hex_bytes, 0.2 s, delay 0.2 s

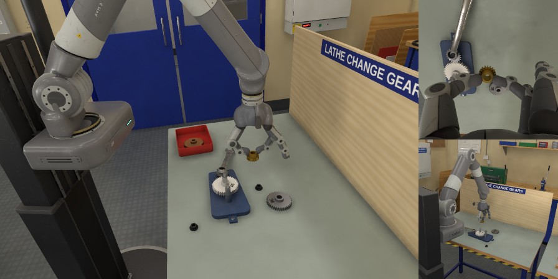R 98 504 747, 1 100 0, 99 -1 12, 19, tips 0 -24 159, 30 105 172, 0 18 160, -30 95 176. Base. Camera 619, -4 51 86, 100 9 0

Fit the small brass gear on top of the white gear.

74862D803800800800F9E800800800800800800800800800800800800800800800
